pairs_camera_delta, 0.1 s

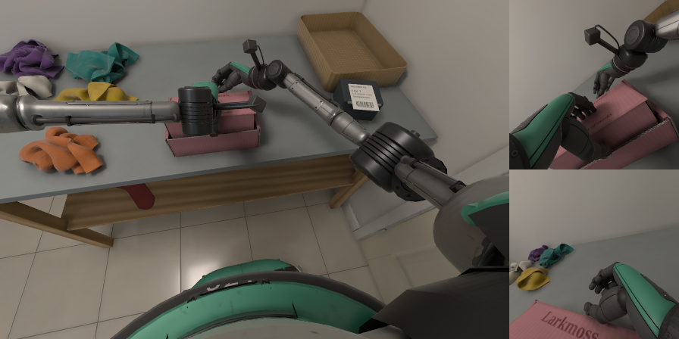R -122 -258 649, -83 42 38, -20 -85 49, 25, tips 15 27 124, 21 66 125, 4 67 126, -12 67 122, -28 69 109. L -106 -141 537, -7 26 96, 15 96 -25, 65, tips 15 -7 125, 21 -86 126, 4 -87 125, -12 -85 122, -28 -87 109. Base. Camera 1285, 2 -50 -86

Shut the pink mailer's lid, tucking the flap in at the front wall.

R: position x=+0 y=+1 z=+1 rotation rx=+0.0 ry=+0.1 rz=+0.2 grip=+6 thumb thumb_x=+0 thumb_y=-5 thumb_z=+0 index index_x=+0 index_y=+0 index_z=+0 little little_x=+0 little_y=+0 little_z=+0 | L: position x=-2 y=+8 z=+4 rotation rx=-10.0 ry=+1.2 rz=-1.0 grip=-16 thumb thumb_x=+0 thumb_y=-9 thumb_z=+0 index index_x=+0 index_y=+1 index_z=+0 middle middle_x=+0 middle_y=+2 middle_z=+0 ring ring_x=+0 ring_y=+4 ring_z=+0 little little_x=+0 little_y=+3 little_z=+0 | base forward=+0 left=+0 turn_left=+0.0
